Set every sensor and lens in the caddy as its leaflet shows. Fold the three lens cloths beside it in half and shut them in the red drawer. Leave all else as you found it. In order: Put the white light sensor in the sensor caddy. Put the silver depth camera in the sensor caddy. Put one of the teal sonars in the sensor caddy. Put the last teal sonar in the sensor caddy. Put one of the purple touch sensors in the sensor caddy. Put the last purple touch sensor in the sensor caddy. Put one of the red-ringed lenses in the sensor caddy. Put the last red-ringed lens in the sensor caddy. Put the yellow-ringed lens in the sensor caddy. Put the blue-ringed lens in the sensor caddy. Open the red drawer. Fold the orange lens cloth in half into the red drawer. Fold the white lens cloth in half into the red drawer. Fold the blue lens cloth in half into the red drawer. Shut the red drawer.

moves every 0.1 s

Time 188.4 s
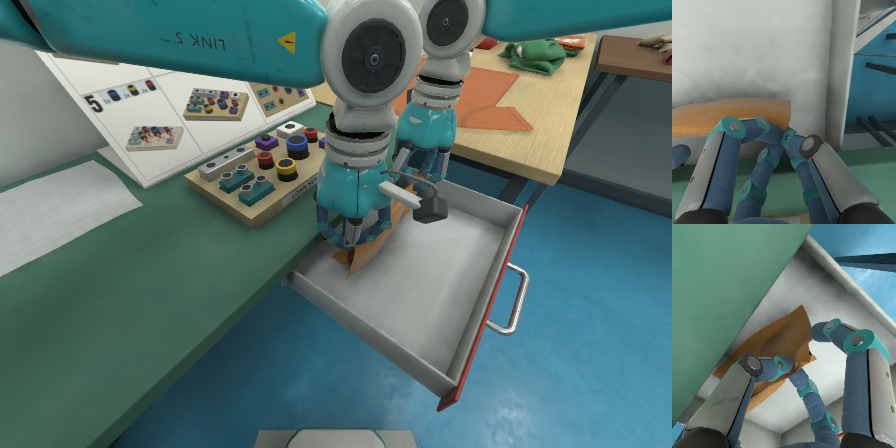C546 R531564338495600495571500430000t500501619i540500623m500513620r425500622e585491295 L503564306497600497505497400000t500502624i511500615m500495623r493500623e435496294 E500546

R506508494 L507508494
R507508493 L507508494
R507508493 L507508493
R508508494 L507507493
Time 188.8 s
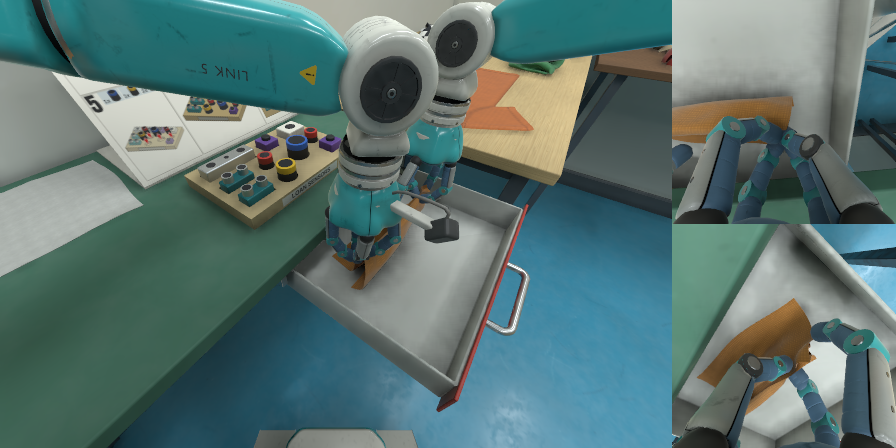C546 R533568336495600495571500430000t500501619i540500623m500513620r425500622e588493293 L506568304497600497505498400000t500502624i511500615m500495623r493500623e439498292 E500546

R507508494 L508507494
R507508493 L508508494
R507507493 L507508494
R508507494 L507508493
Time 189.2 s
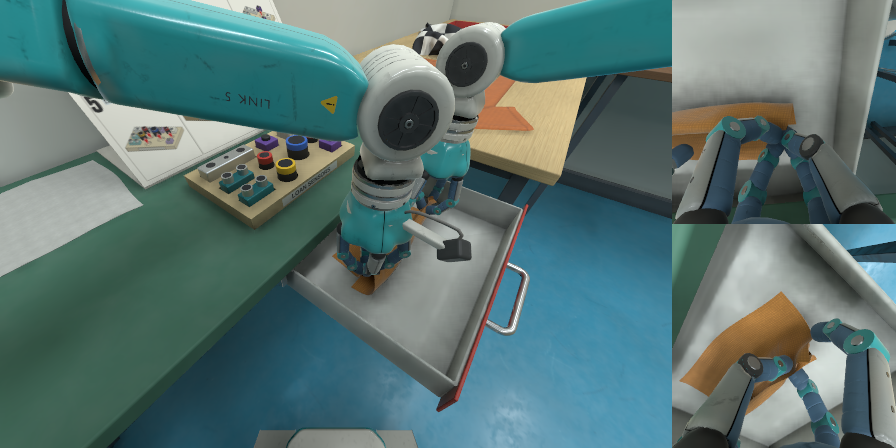C546 R537573334496600495571500430000t500501619i540500623m500513620r425500622e591495291 L509573301497600497505498400000t500502624i511500615m500495623r493500623e442500291 E500546

R508507494 L507507493
R508507493 L508507493
R508506493 L509506493
R509505492 L509505493
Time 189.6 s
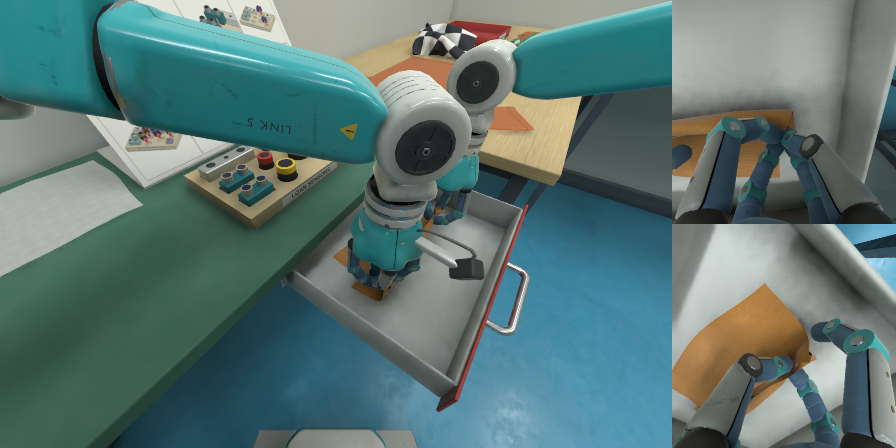C546 R541576331496600495571500430000t500501619i540500623m500513620r425500622e594496290 L513576299497600497505498400000t500502624i511500615m500495623r493500623e446502289 E500546

R509505492 L509505492
R509504492 L509504492
R508503493 L508503493
R506502494 L506502495
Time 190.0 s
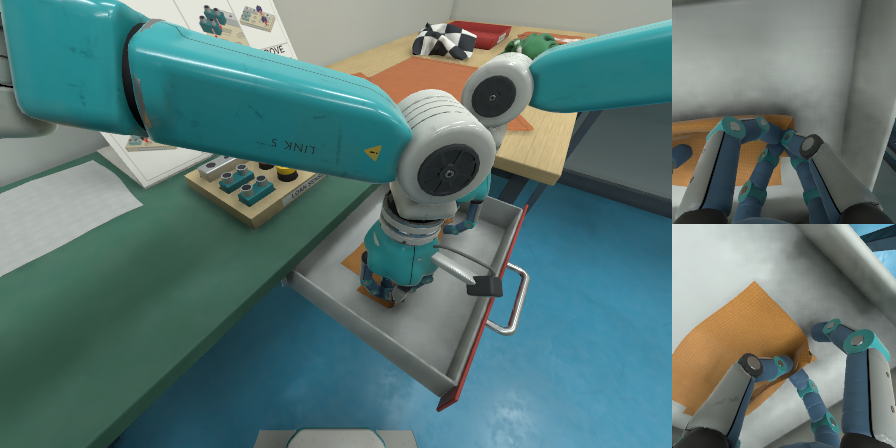C546 R544579328496600495571500430000t500501619i540500623m500513620r425500622e598497288 L517579296497600497505498400000t500502624i511500615m500495623r493500623e450504287 E500546

R504501496 L504501496
hold
hold
hold
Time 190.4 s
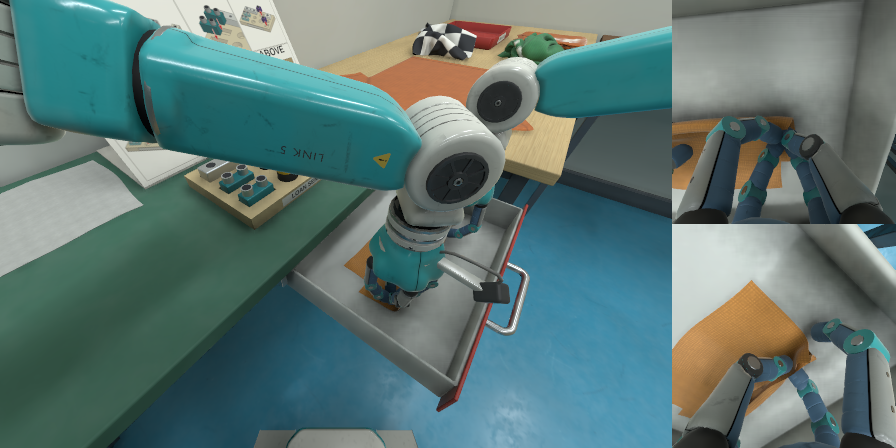C546 R545579327496600495571500430000t500501619i540500623m500513620r425500622e599497287 L518579295497600497506498400000t500502624i511500615m500495623r493500623e451504286 E500546

L501499499500499500500
L502499498500498500500
R501498499 L504498496500497500500
L505498495500496500500
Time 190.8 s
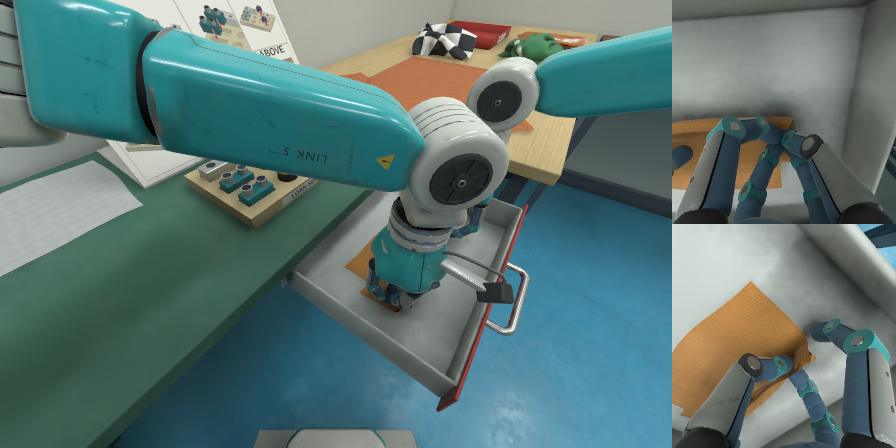C546 R545579327496600495571500430000t500501619i540500623m500513620r425500622e599497287 L518579294497600497507498400000t500502624i511500615m500495623r493500623e452504286 E500546

R501499499 L506499495500495500500
L506499495500495500500
R501499499 L505499495500495500500
L506499495500495500500
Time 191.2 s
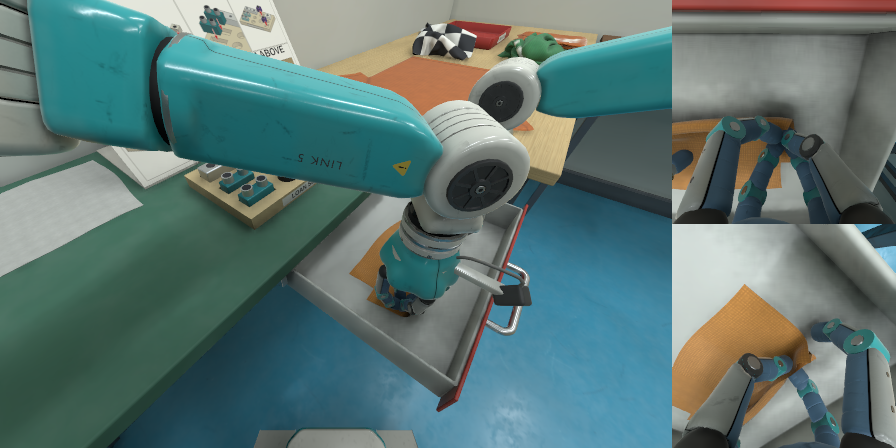C546 R546579327496600495571500430000t500501619i540500623m500513620r425500622e600497287 L521579292497600497516497401000t500502624i511500615m500495623r493500623e454505285 E500546

R500498498 L506498495500495500500
R500498498 L506498495500495500500
R501499499 L505499495501495500500
R501499499 L505499495501495500500
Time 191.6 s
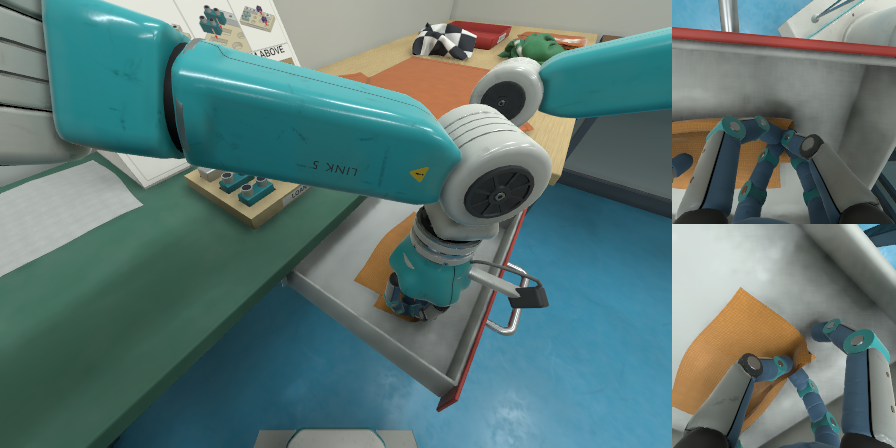C546 R546579327496600495571500430000t500501619i540500623m500513620r425500622e600497287 L524579290497600497523498403000t500502624i511500615m500495623r493500623e456505284 E500546

L504498496500497500500e502505496
L503498498500498500500e501504497
Le501501499
L500499499
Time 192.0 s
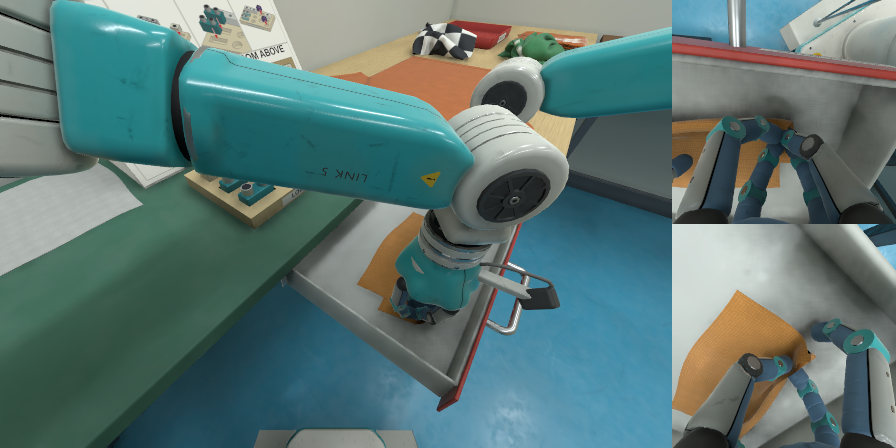C546 R546579327496600495571500430000t500501619i540500623m500513620r425500622e600497287 L525579290497600497527498404000t500502624i511500615m500495623r493500623e457506283 E500546

hold
L500499499
hold
R500497499 L500497500
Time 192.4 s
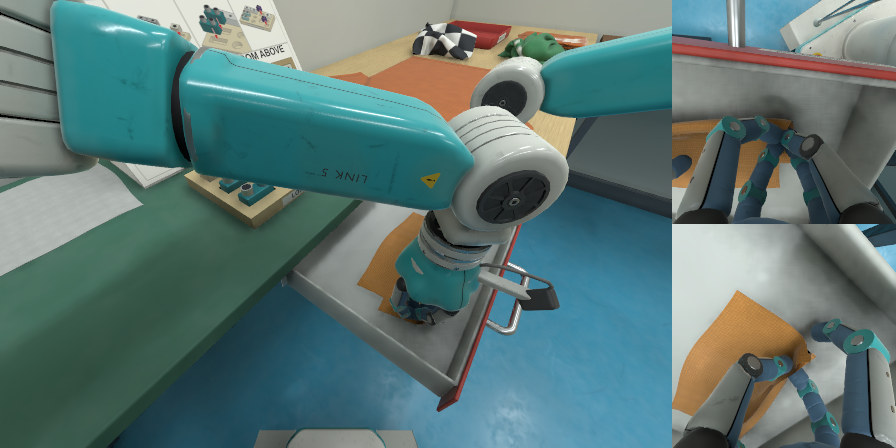C546 R546579327496600495571500430000t500501619i540500623m500513620r425500622e600497287 L525579289497600497526498404000t500502624i511500615m500495623r493500623e457506283 E500546

R501494499500499501500 L499494500500501500500
R501489498500498500500 L498490500500502500500
R501485498500497500500 L498487501500503500500
R502484498500497500500 L498485501500504500500
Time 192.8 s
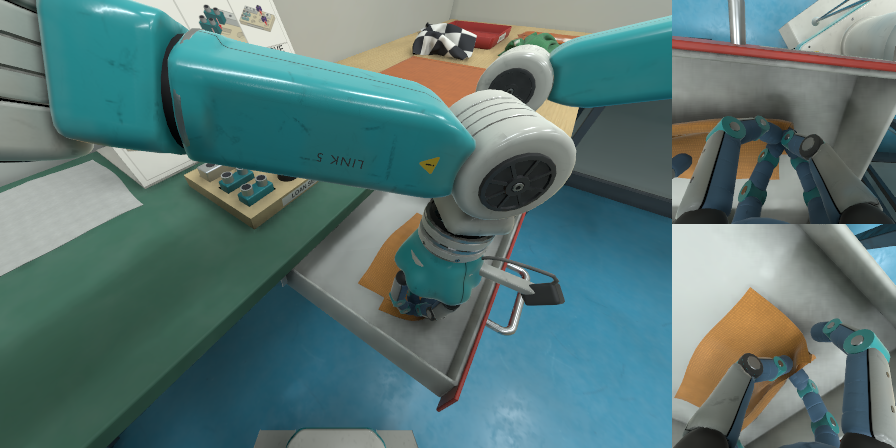C546 R546576326496600495573500431000t500501619i540500623m500513620r425500622e602495287 L524576290497600497524498403000t500502624i511500615m500495623r493500623e456504284 E500546

R502484498500497500500 L498485501500504500500
R502483498500497500500 L498485500500504500500
R502482498500498500500 L498484501500504500500
R503483497 L498484500500504500500
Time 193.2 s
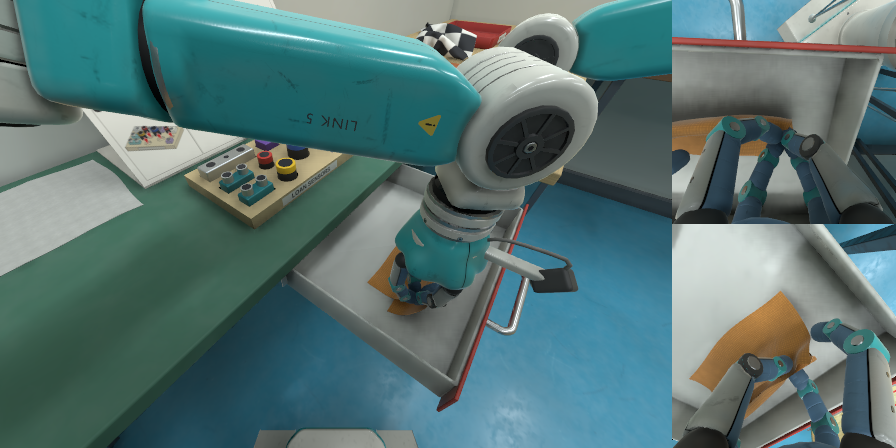C546 R547568326495600495576500435000t500501619i540500623m500513620r425500622e605491287 L523569291497600497518498402000t500502624i511500615m500495623r493500623e455501287 E500546

R505484496 L499485499500504500500
R506485495500501500500e508490499 L500485499500504500500
R507486494500503500500e510489498 L502484499500504500500
R507486493500504500500 L502484498500505500500
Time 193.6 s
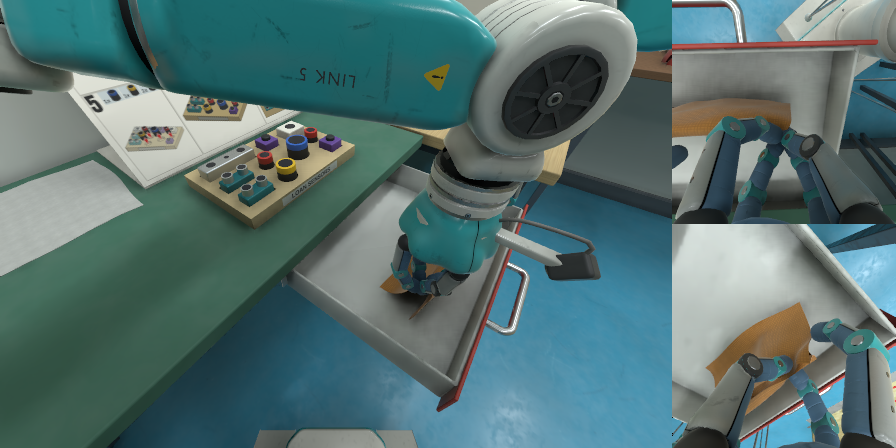C546 R550563324496600495575500434000t500501619i540500623m500513620r425500622e609487286 L523564290497600497512498401000t500502624i511500615m500495623r493500623e454498289 E500546

R508486493500504500500 L503485497500505500500
R508486494500504500500 L503486497500505500500
R507488494499504500500 L503487497500504500500
R505491495500503500500 L502489498500503500500
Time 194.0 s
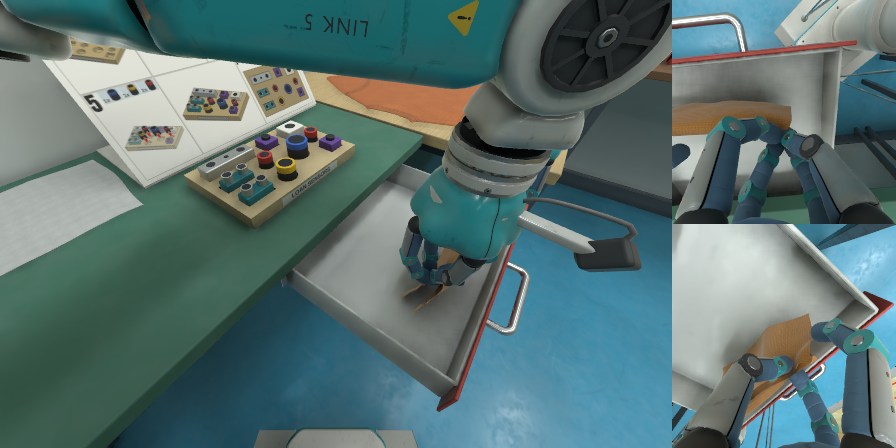C546 R553557321495600495570500429000t500501619i540500623m500513620r425500622e613484284 L525557290497600498505498400000t500502624i511500615m500495623r493500623e455495290 E500546

R503494497500502500500 L501493498500502500500
R501496498 L501496499
hold
hold
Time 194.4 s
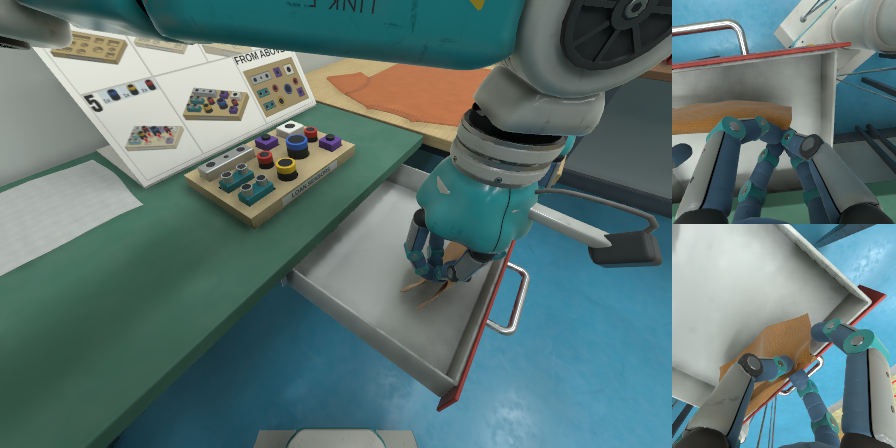C546 R554556321495600495569500428000t500501619i540500623m500513620r425500622e614483284 L525556289497600497503498400000t500502624i511500615m500495623r493500623e455494290 E500546

hold
hold
hold
hold
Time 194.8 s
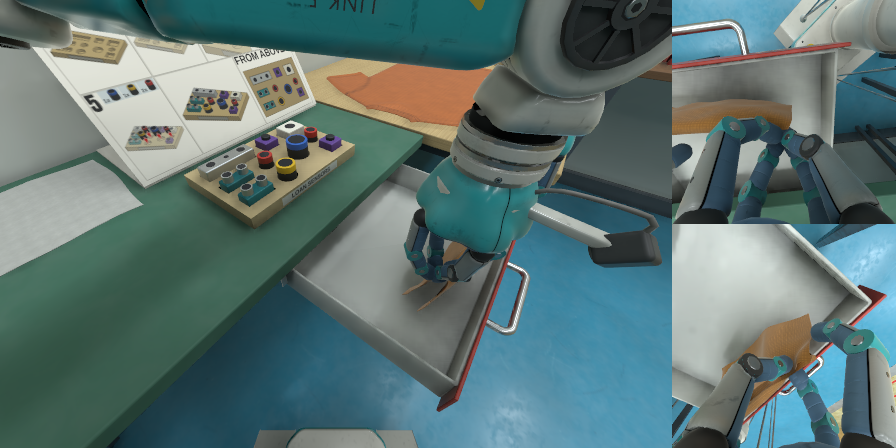C546 R554556321495600495569500428000t500501619i540500623m500513620r425500622e614483284 L525556289497600498503498400000t500502624i511500615m500495623r493500623e455494290 E500546

hold
hold
hold
hold
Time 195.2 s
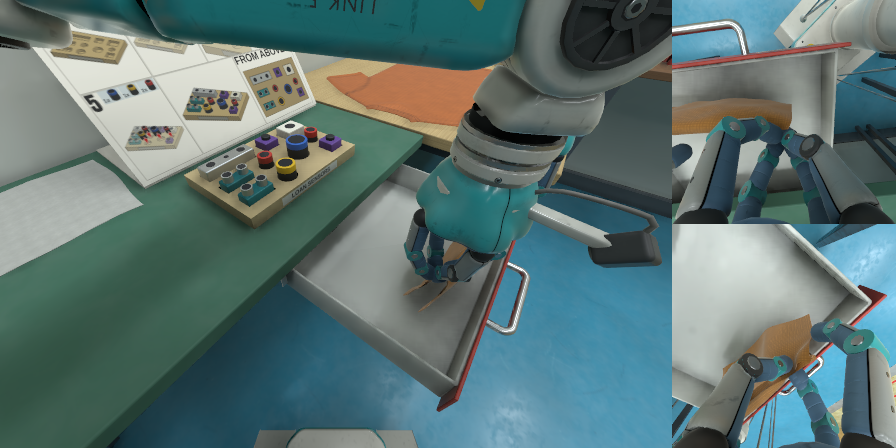C546 R554556321495600495569500428000t500501619i540500623m500513620r425500622e614483284 L525556289497600498503498400000t500502624i511500615m500495623r493500623e455494290 E500546

hold
hold
hold
R501499499 L501499498
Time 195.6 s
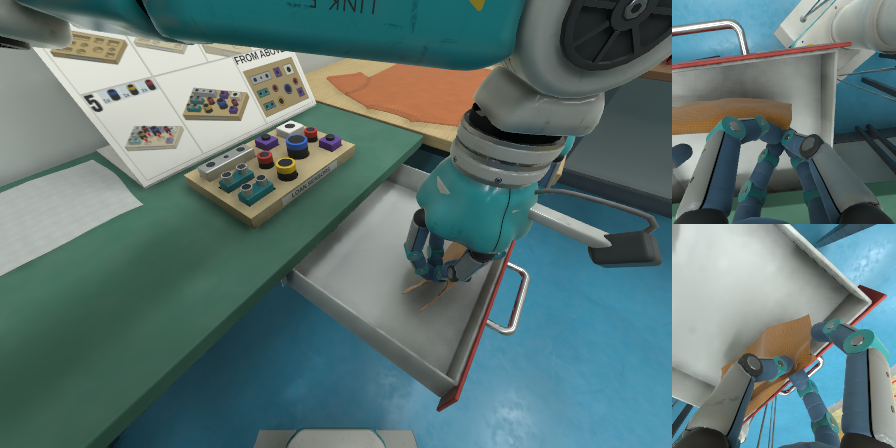C546 R554556321495600495569500428000t500501619i540500623m500513620r425500622e614483284 L525556289497600498503498400000t500502624i511500615m500495623r493500623e455494290 E500546

R503500498 L502500497
R505502496 L504502496
R506503495500499500500 L506503495500499500500
R505505495 L507504494
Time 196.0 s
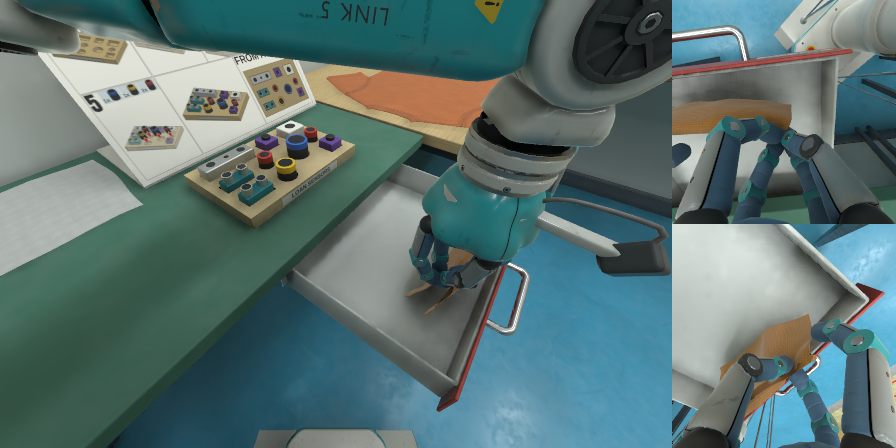C546 R556557320495600495569500428000t500501619i540500623m500513620r425500622e616483283 L527557288497600497503498400000t500502624i511500615m500495623r493500623e457494289 E500546

R504506496500499500500 L505505494
R500506499 L501506498
R496505502 L497506501
R493503504 L494504504
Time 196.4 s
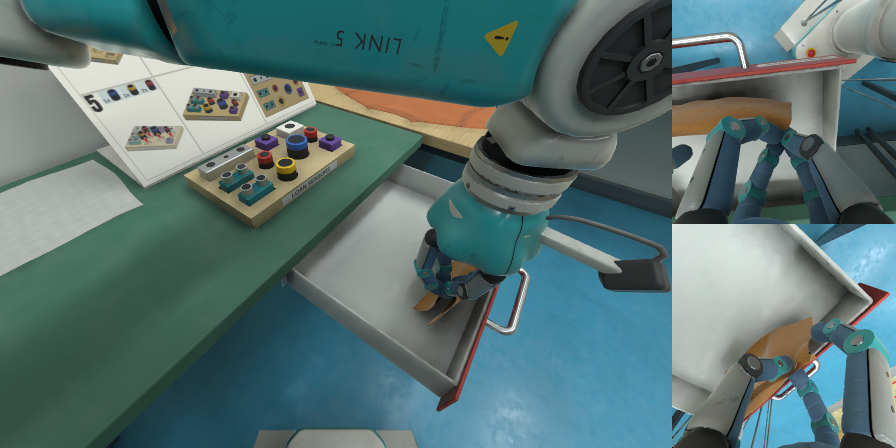C546 R556560319495600495570500429000t500501619i540500623m500513620r425500622e615485283 L528560287497600497504498400000t500502624i511500615m500495623r493500623e458496288 E500546

R492501506 L492502505
R492500506 L492500506
R491499506 L492500506
R491499505 L491500506e491503501
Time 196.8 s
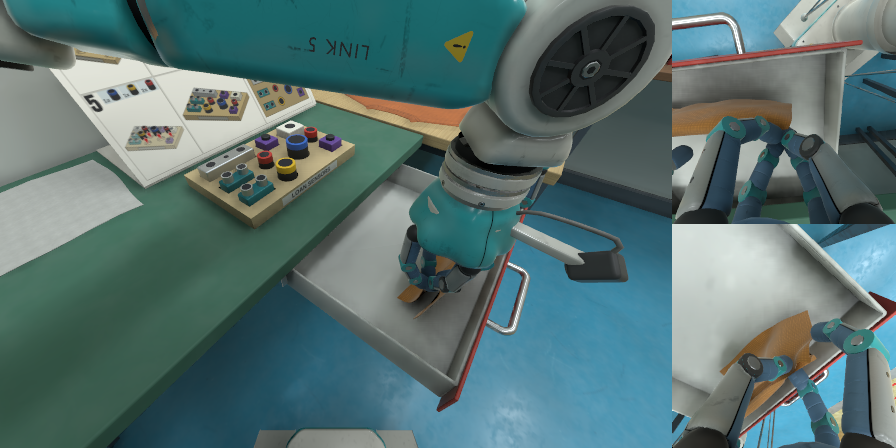C546 R552561322495600495570500429000t500501619i540500623m500513620r425500622e612486285 L524561290497600497504498400000t500502624i511500615m500495623r493500623e455496289 E500546

R492500506501500500500 L491500506e491504501
R493503505 L493502505
R494505504 L494505504
R495506503 L495506503
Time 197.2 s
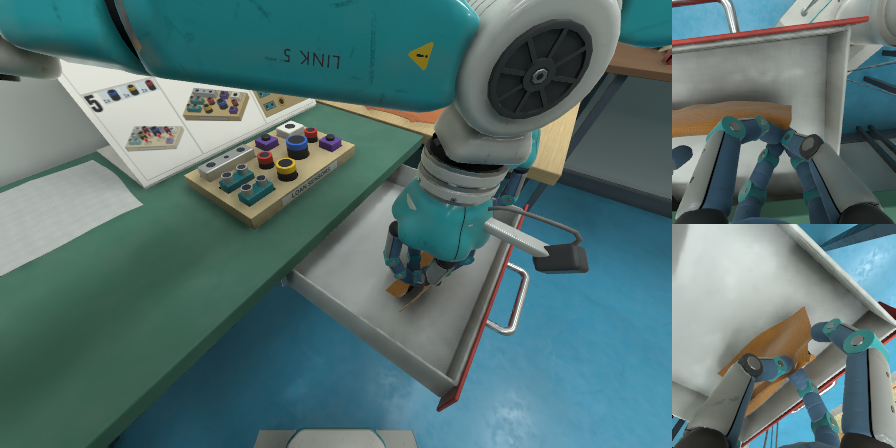C546 R549563324495600495570500429000t500501619i540500623m500513620r425500622e608487286 L521563292497600497504497400000t500502624i511500615m500495623r493500623e451498290 E500546

R496507502 L495507503
R496508501 L496508502
R497507502 L497507502
R498505502 L498505501
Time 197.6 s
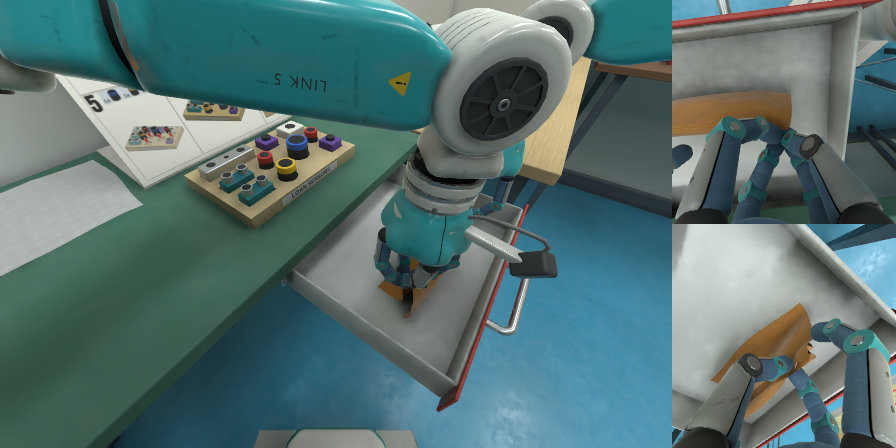C546 R548566325495600495570500428000t500501619i540500623m500513620r425500622e606490287 L519566294497600497504497400000t500502624i511500615m500495623r493500623e450499289 E500546

R499502501 L498503500
R499500499 L499501500
hold
hold
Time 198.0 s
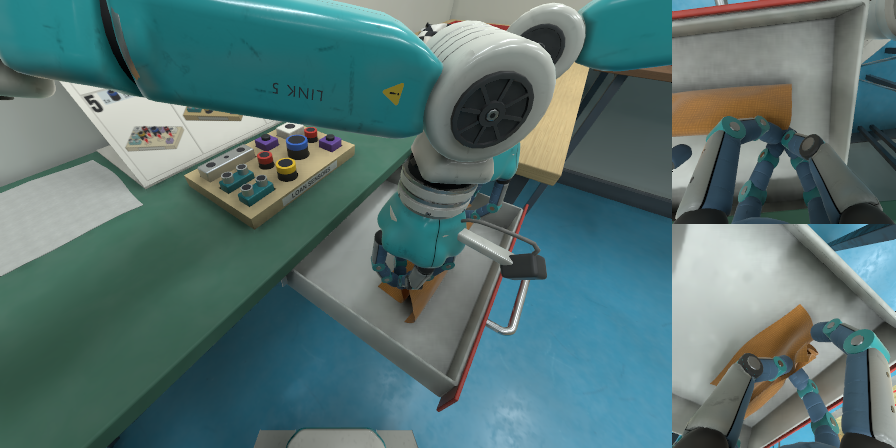C546 R547567326495600495570500428000t500501619i540500623m500513620r425500622e605490287 L519568294497600497504497400000t500502624i511500615m500495623r493500623e450499289 E500546

hold
hold
hold
hold
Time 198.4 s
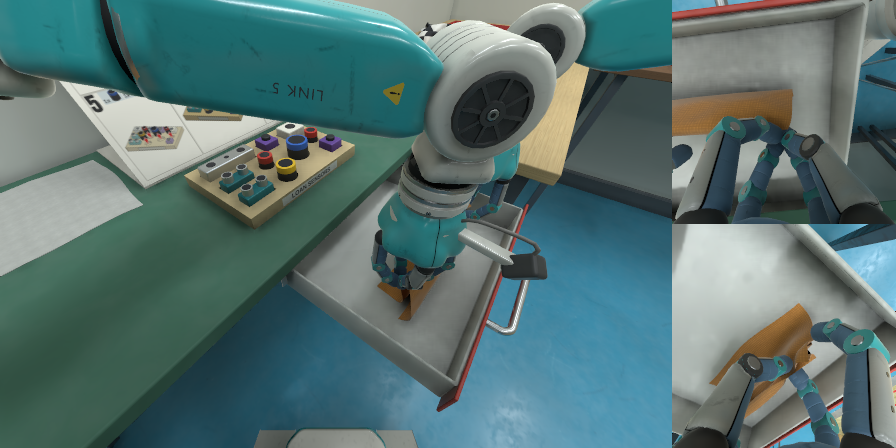C546 R547567326495600495570500428000t500501619i540500623m500513620r425500622e605490287 L519567294497600497504497400000t500502624i511500615m500495623r493500623e450499289 E500546

R501496500499502499500 L501495499499499499500
R501493499498504497500 L501492498498499498500
R502488499496507495500 L501487498496500496500
R503484498495510493500 L502482498494500493500
